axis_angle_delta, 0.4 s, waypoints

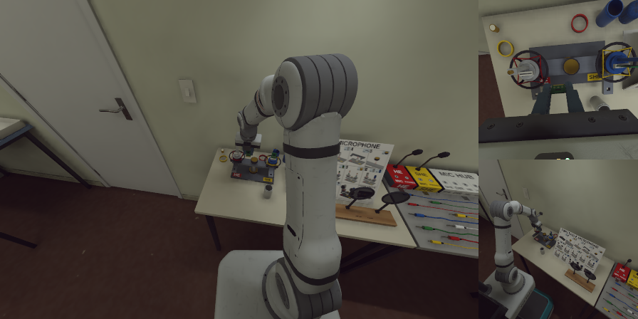R 582 109 187, 22 -4 -98, -19 -98 0, 23. Base. Camera 4 150 739, 69 0 -72, 1 -100 0

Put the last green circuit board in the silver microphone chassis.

position: 3.6 5.7 1.3; rotation: 0.99 0.16 0.04 0.6; gripper: 2.0
base: 0.0 0.0 0.0
